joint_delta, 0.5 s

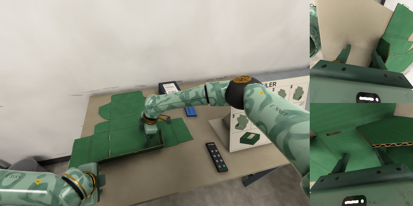R joints 87 20 -111 81 109 -60 -16, 496 -52 17, 0 26 -97, -100 -2 0, 80. L joints 79 39 -116 133 61 -96 47, 343 149 27, 37 1 -93, 93 1 37, 62. Torso joints 346. Base. Camera 143 -20 568, 71 -17 -68, -24 -97 0

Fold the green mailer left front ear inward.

R495494491490498511494499 L543508532399574607351500 B500500500
